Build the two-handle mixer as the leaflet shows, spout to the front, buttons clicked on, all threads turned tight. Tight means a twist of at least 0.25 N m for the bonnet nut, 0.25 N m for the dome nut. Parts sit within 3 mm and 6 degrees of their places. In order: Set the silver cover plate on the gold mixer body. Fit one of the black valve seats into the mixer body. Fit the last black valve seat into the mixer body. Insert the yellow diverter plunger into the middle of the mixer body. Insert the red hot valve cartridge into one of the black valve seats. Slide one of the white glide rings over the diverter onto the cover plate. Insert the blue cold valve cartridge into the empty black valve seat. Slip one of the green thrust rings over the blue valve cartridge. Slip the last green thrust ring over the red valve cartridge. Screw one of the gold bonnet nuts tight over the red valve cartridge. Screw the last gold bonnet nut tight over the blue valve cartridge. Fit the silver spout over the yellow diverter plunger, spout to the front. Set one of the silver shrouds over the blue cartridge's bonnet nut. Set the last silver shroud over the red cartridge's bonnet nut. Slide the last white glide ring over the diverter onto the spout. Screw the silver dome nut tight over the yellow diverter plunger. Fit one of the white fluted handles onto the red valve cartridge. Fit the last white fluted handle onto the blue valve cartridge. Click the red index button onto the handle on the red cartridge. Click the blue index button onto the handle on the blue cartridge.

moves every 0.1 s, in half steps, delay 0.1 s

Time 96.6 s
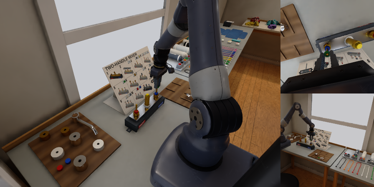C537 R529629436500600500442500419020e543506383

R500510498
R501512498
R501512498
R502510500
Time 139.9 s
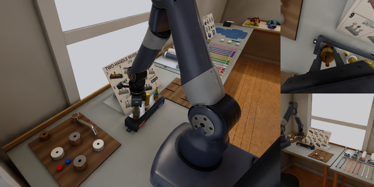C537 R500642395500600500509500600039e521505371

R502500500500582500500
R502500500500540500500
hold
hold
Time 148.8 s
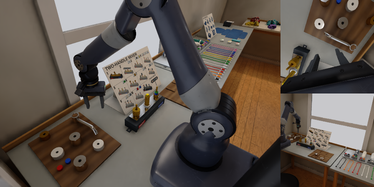C537 R450624383502600500401502489055e505508356

R412520478500466502500
R412522476500464502500
R412526478500464502500
R412528478500466500500
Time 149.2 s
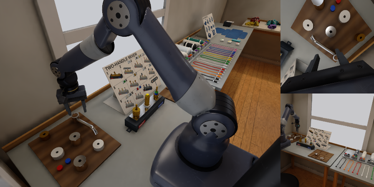C537 R430629378501600500408501462055e492519354

R412530478498466500500
R412532478499464502500
R414536477500466502500
R414540477500466502500
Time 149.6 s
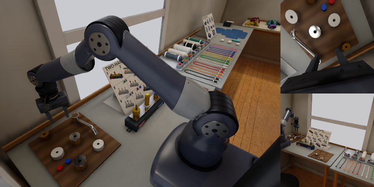C537 R410636373501600500421501438055e479535353

R425544481500470502500
R441542485500476502500
R461536493500484502500
R481528496
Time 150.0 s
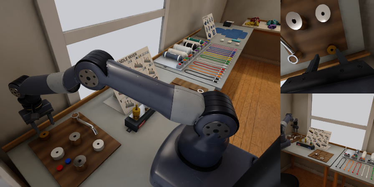C537 R393646369502600501437501422055e470558350

R493518498499498502500
hold
hold
R502496501500500500500
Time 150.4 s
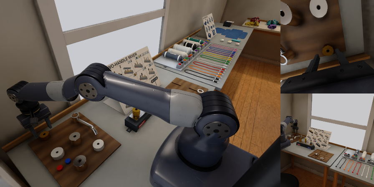C537 R390651368501600500440501420055e468566350

hold
hold
R503508495500498502500
R504518491
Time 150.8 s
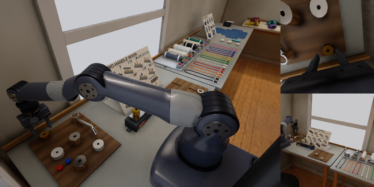C537 R390650369501600500440501420055e468566350

R504524493500498500500
R501526498
R502522501
R502516501
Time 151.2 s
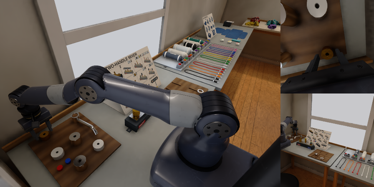C537 R390656367501600500441501419055e468569350

R502510501
R504506499
R504502499
hold
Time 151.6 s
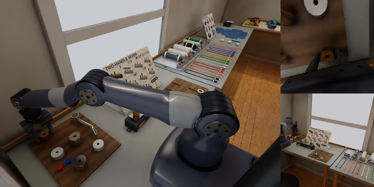C537 R390659367501600500441501419055e467571350

hold
R502498501500500500473
hold
hold
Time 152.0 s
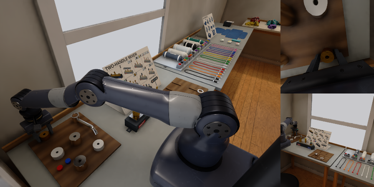C537 R390659367501600500441501419046e467571350

R502496500
hold
hold
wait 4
R504496501
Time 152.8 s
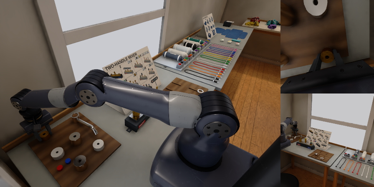C537 R390659367501600500441501419039e467571350

hold
hold
hold
R502480500
R506460501
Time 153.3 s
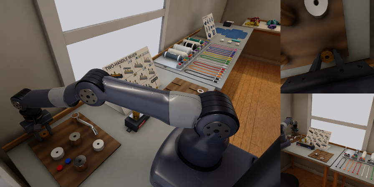C537 R390659367501600500441501419039e468571350

R521438509500496502500
R540426519500490500500
R561428531500484500500
R579440539500480500500
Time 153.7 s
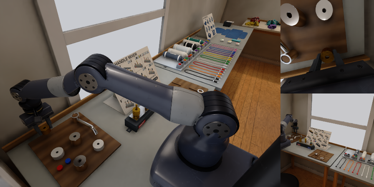C537 R394647369500600500444500417039e470556351

R589448545500478500500
R593454544500476498500
R595460545500474498500
R596462547500474498500
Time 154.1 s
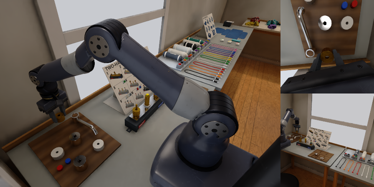C537 R413636378500600500459500409039e481533355

R596466547500476500500
R596468547502476500500
R598470547501474498500
R596474547500474498500
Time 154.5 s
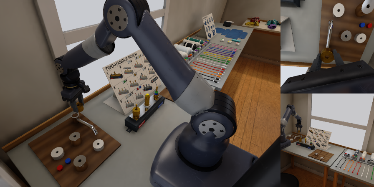C537 R434628388500600500477500403039e494518359

R598476549500476500500
R596476547500476500500
R598476547500474500500
R598480549500474498500
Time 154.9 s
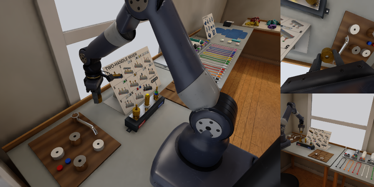C537 R455623399500600500497500400039e508509363

R598482549501474498500
R598482549502474500500
R600484548500474500500
R598486549500474498500
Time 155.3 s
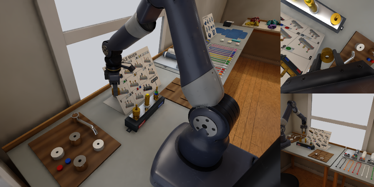C537 R476619409500600500517500401039e520503366

R598488549501474498500
R598490549502474500500
R598492549500474500500
R598496549500474498500
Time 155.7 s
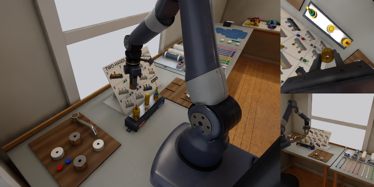C537 R497617420500600500536500407039e531500369

R598500547500474498500
R598506547502474500500
R589518545502476500500
R577532537500478500500
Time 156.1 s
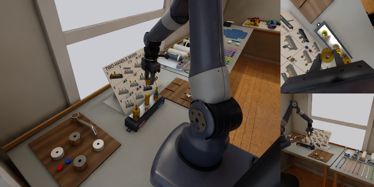C537 R519617430500600500553500416039e540500373

R547546524500486498500
R516552508
R500544502
R500530498
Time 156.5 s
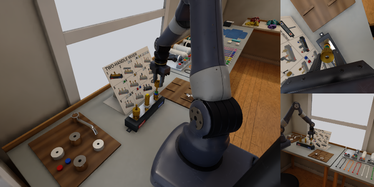C537 R530626436501600499562499422039e543505382

R500514498
hold
hold
hold
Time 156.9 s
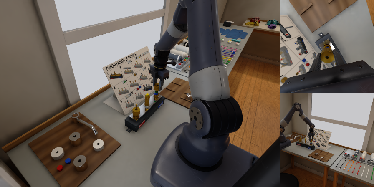C537 R530631436501600500562499422039e542506384

hold
hold
R500500498
hold
R500500498
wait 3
R500502498
R500504500
R500506500
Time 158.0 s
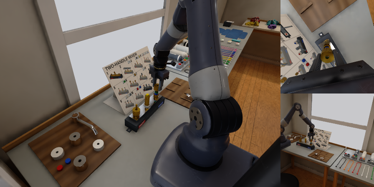C537 R529631435501600499562499422039e542507384

R502504500
R501504498
R500504498
R500504500
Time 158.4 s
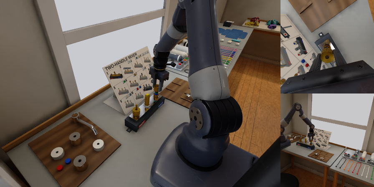C537 R529633435501600499562499422039e542507385

R500506500
R501508498500500502500
R501510498
R502510500
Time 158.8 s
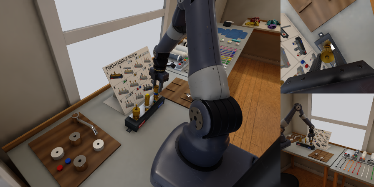C537 R529634435500600500562500422039e542508386

R500510500
R500510498
R500510498
R500510500
